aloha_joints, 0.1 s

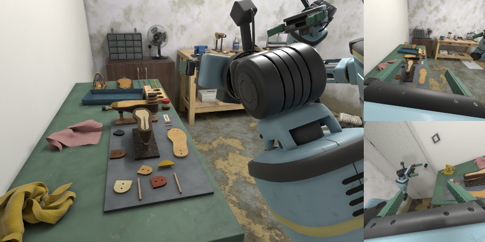R joints 90 34 -19 139 -99 73 47, 366 -64 470, 40 89 -20, 84 -45 -32, 110. L joints 50 54 14 121 -78 65 -23, 475 296 401, 61 -78 -16, -79 -59 -15, 110. Torso joints 436. Base. Camera 338 718 501, 39 -81 -44, -90 -44 1
[0.879, 0.949, 0.238, 2.111, -1.358, 1.128, -0.410, 1.00, 1.570, 0.590, -0.333, 2.432, -1.723, 1.275, 0.822, 1.00, 0.436, 0.000, 0.000, 0.000]

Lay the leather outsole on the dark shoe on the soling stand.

[0.806, 0.965, 0.210, 2.095, -1.346, 1.082, -0.449, 1.00, 1.483, 0.607, -0.345, 2.432, -1.737, 1.239, 0.789, 1.00, 0.451, 0.000, 0.000, 0.000]
